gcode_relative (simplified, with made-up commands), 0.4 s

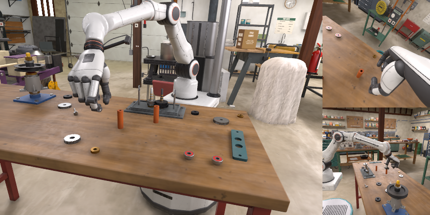R 765 -32 78, -7 13 -99, 92 39 -1, 29, tips 23 31 156, 23 102 157, 9 62 106, -14 57 94, -30 55 85. Base. Camera 1264 430 334, -84 -41 -35, -46 89 5

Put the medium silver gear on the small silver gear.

G91 G1 X74.2 Y-24.7 Z-23.8 A0.1 B-0.1 C-9.5 S29.3
